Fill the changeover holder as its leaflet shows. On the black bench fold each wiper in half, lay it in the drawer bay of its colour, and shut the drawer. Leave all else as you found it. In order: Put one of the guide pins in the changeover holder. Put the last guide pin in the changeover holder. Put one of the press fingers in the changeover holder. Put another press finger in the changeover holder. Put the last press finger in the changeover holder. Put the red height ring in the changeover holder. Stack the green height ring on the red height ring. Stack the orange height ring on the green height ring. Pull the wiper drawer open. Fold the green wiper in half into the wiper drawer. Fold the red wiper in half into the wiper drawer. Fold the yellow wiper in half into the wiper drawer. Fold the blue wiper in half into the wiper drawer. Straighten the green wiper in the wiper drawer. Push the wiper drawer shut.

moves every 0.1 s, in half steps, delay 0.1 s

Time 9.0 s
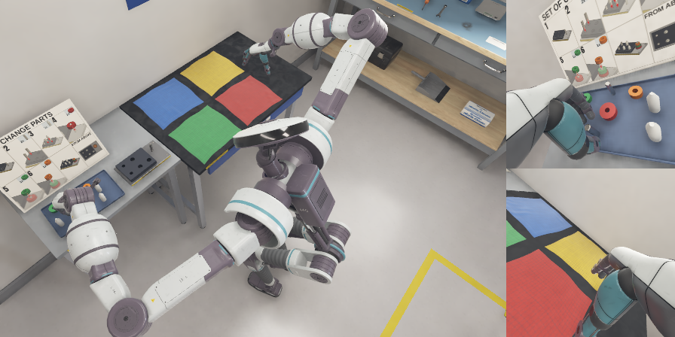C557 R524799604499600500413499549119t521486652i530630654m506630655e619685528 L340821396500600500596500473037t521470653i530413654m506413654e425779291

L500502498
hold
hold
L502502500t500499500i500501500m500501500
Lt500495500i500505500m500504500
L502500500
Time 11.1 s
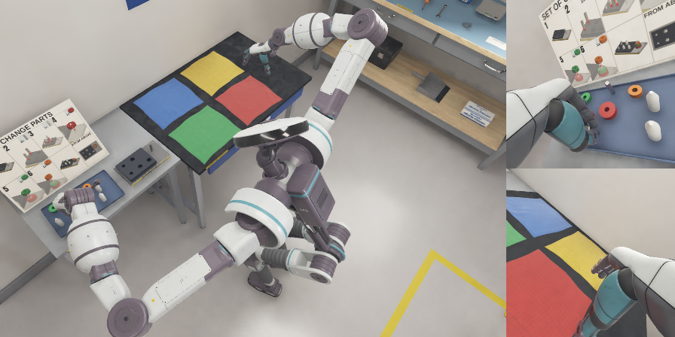C557 R524799604499600500413499549119t521486652i530630654m506630655e619684528 L340822396500600500596500473005t521458653i530435655m505430655e426778290

Lt502482494i500509496m501505497
Lt501485495m501506497
Lt501487496m501508497
L500498500t500489497i499507498
L500490500
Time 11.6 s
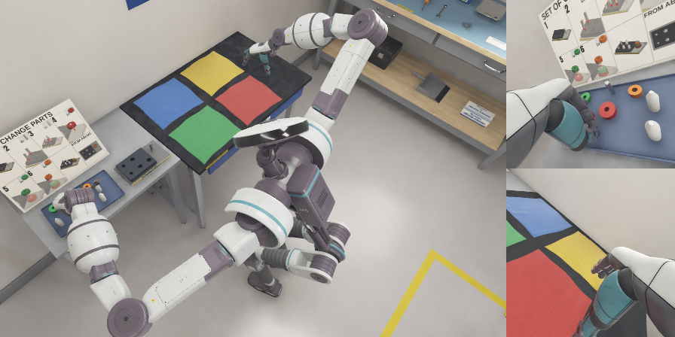C557 R524799604499600500413499549119t521486652i530630654m506630655e619684528 L340822396500600500596500473000t522453652i530439653m506429655e426778290

L500480500i499508497m500509496
L500464500t501487496i499508497m500510496
L502452500
L502440500
L502432502t501485495i500508497
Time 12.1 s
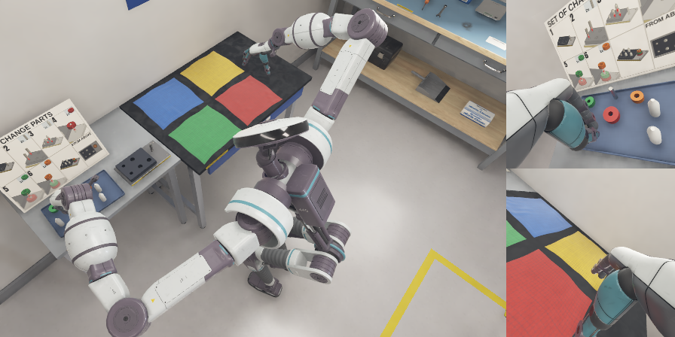C557 R524799604499600500413499549119t521486652i530630654m506630655e619684528 L340814396500600500596500473000t521454652i529440653m505430655e425777290

L505440512
L513452527
L522472543498502500500
L530486553e479494529
L533496562498500502500e477496533
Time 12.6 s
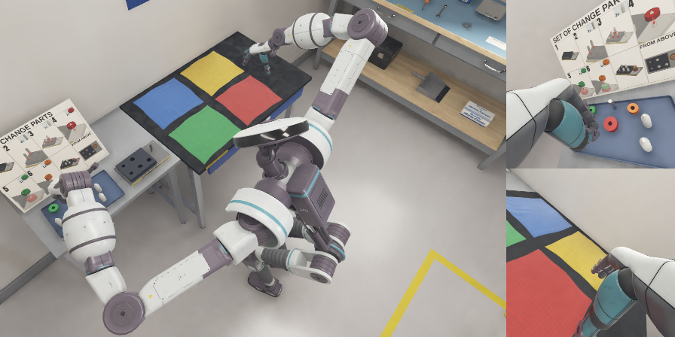C557 R524799604499600500413499549119t521486652i530630654m506630655e619684528 L344802402500600500596500472000t522454652i530441653m505430655e422775295

L535498564e474500539
L537500566t501487496i499507497e474504541
L537498566498500502500t501486496e474502541
L537500566t500490497i499505498m502508496
L535500566t500489497
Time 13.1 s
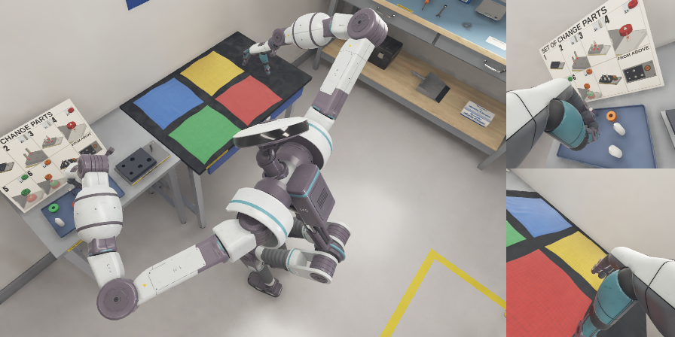C557 R524799604499600500413499549119t521486652i530630654m506630655e619684528 L353801418498600498596502473000t521454653i529440653m505431655e415775304

L535500566t500490497i500505498m501508497
L537500566500502502500
L537500566t500489496m500509496e478498549
L537500566498500502500t500487496i500506498
L535500566t501485495i499507497m501509495
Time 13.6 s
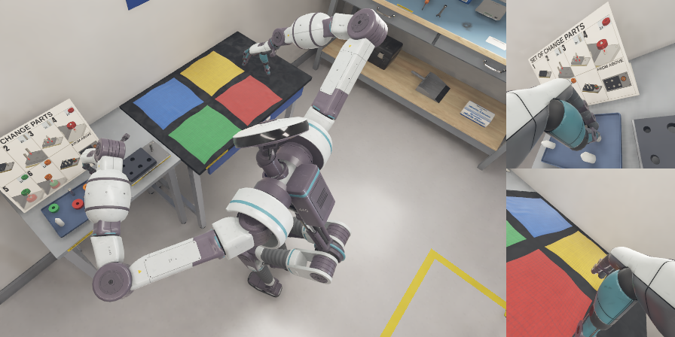C557 R524799604499600500413499549119t521486652i530630654m506630655e619684528 L362801436497600498596503472000t521455653i530441653m505431655e409776317

L537502566t501487496i499506497
L535500566t500488496m501508496
L535500564498500502500t500490497i500504498m501507497e481496561
L532510555e484498551
L526520545500502502500e490506540
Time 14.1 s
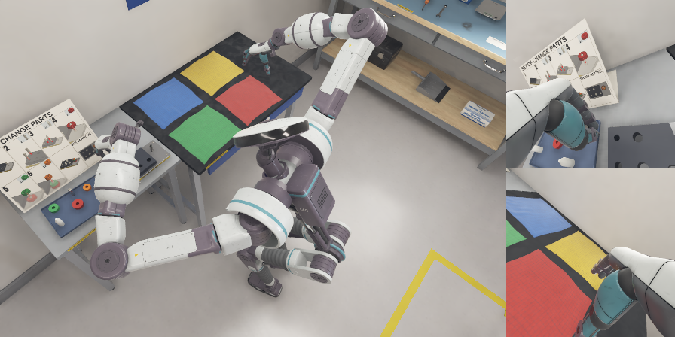C557 R524799604499600500413499549119t521486652i530630654m506630655e619684528 L372801452495600496596504472000t521455653i529441653m505431655e403776333

L515536527m501508496e497518520
L506542510e502520506
L502542500e502518498
L500530500
L500514500
